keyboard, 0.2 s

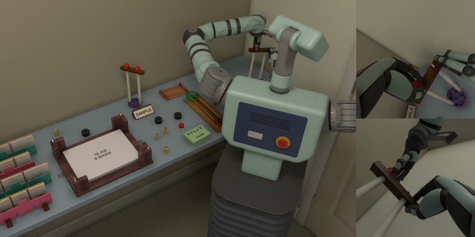R 448 1022 1672, -8 0 100, 0 -100 0, 2, tips 13 28 104, 13 47 106, 5 38 53. L 379 1001 1666, 0 100 0, -23 0 -97, 13, tips 15 -27 103, 21 -49 104, 2 -57 106. Base. Camera 1221, 0 66 75, 100 0 0

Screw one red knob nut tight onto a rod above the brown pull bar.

R> x2 L> d1 q22 z5 thumb 0 3 0 index 0 -3 0 middle 0 -3 0
